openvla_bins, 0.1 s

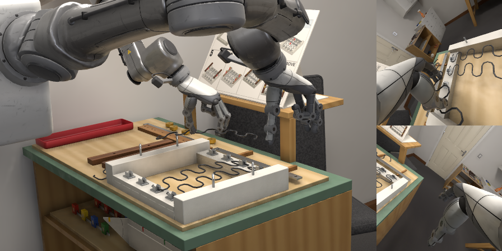R 204 13 1265, 5 96 26, 82 -19 54, 104, tips 9 -10 133, 26 112 135, 7 113 135, -11 43 72. L 47 11 1675, 8 92 39, -98 0 19, 53, tips 13 -15 134, 26 -84 135, 7 -85 135, -11 -47 60. Base. Camera 592, -5 -96 -26

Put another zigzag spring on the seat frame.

128 128 128 128 128 128 255 128 128 128 128 128 128 128 128 128 128 128 128 123 132 122 127 114 124 94 128 128 128 128 128 128 128 128 128 128 128 128 128 128 128
